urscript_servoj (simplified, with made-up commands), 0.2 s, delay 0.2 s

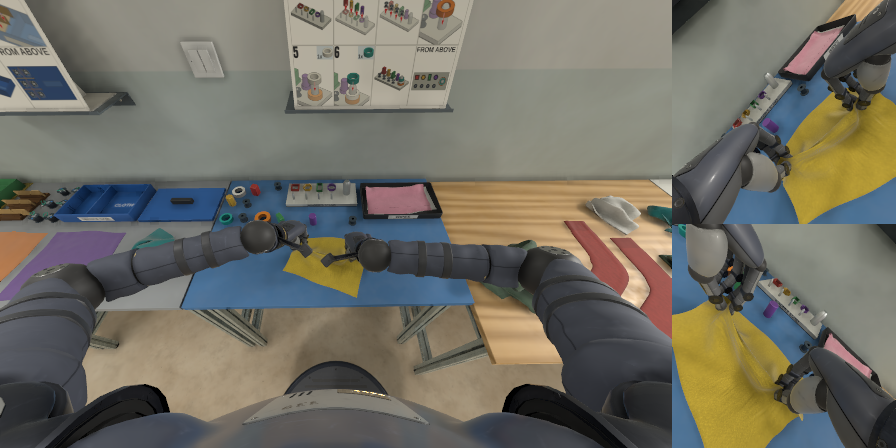R joints 54 32 -91 110 17 -71 80, 475 -47 42, 2 2 -100, 98 18 2, 0, tips 15 42 125, 22 55 127, 4 57 124, -12 48 122, -28 50 109. L joints 50 45 -78 113 28 -60 56, 494 111 69, 1 -2 -100, -93 36 -2, 0, tips 15 -49 121, 23 -58 126, 4 -58 124, -12 -52 122, -28 -55 109. Torso joints 754. Base. Head 0 52. Camera 125 0 658, 62 0 -79, 0 -100 0
right: servoj([0.9483, 0.5621, -1.5806, 1.9269, 0.2963, -1.2445, 1.3878])
right: rq_move(255)
right: set_thumb([0.015, 0.042, 0.125])
right: set_index([0.022, 0.055, 0.127])
right: set_middle([0.004, 0.057, 0.124])
right: set_ring([-0.012, 0.048, 0.122])
right: set_little([-0.028, 0.050, 0.109])
left: servoj([0.8762, 0.7814, -1.3678, 1.9750, 0.4867, -1.0431, 0.9715])
left: rq_move(255)
left: set_thumb([0.015, -0.049, 0.121])
left: set_index([0.023, -0.058, 0.126])
left: set_middle([0.004, -0.058, 0.124])
left: set_ring([-0.012, -0.052, 0.122])
left: set_little([-0.028, -0.055, 0.109])
set_torso([0.754])
set_base([0.000, 0.000, 0.0000])
set_head([-0.0004, 0.9073])

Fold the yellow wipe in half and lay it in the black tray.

right: servoj([0.9970, 0.5947, -1.5633, 1.9650, 0.3794, -1.2170, 1.3017])
right: set_thumb([0.019, 0.075, 0.108])
right: set_index([0.019, 0.032, 0.117])
right: set_middle([0.005, 0.051, 0.122])
left: set_thumb([0.018, -0.067, 0.111])
left: set_index([0.020, -0.041, 0.119])
left: set_middle([0.004, -0.052, 0.122])
set_base([0.000, 0.000, -0.0004])
set_head([0.0007, 0.9073])
